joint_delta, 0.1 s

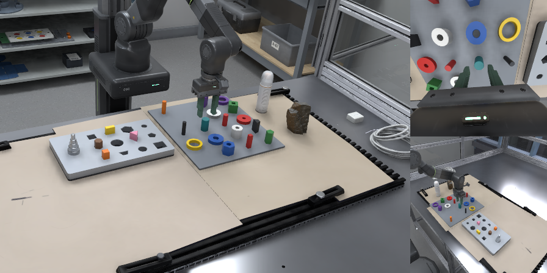R joints -10 45 75 0 61 9, 620 31 913, 0 0 -100, 1 -100 0, 42. Torso joints 435. Base. Camera 1816 -758 1732, -70 47 -54, 49 86 10

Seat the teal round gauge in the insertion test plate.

R500504502500494500500 B500500500
